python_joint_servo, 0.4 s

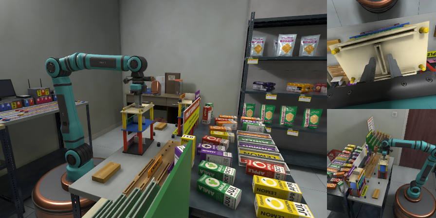R joints -36 -13 105 0 88 -3, 436 274 241, 0 0 -100, -64 77 0, 29. Base. Camera 1304 -169 458, -79 56 -24, 57 82 1
arm.servo_j([-0.632, -0.223, 1.832, -0.001, 1.529, -0.061])
arm.gripper.move(0.029)
base.move(0.000, 0.000, 0.000)

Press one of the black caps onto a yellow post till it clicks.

arm.servo_j([-0.633, -0.224, 1.752, 0.006, 1.482, -0.040])
